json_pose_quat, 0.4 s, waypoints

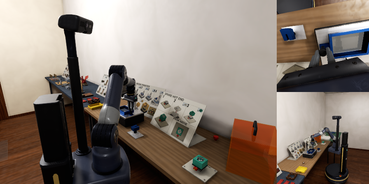R 322 495 145, -1 0 -100, -47 88 0, 24. Base. Camera 3 -748 649, 29 92 -27, 95 -30 -1
{"arm": {"position": [0.322, 0.495, 0.145], "rotation": [0.007, 0.242, -0.970, 0.000], "gripper": 0.024}, "base": [0.000, 0.000, 0.000]}

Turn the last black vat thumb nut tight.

{"arm": {"position": [0.324, 0.495, 0.144], "rotation": [0.003, -0.238, -0.971, 0.002], "gripper": 0.000}}
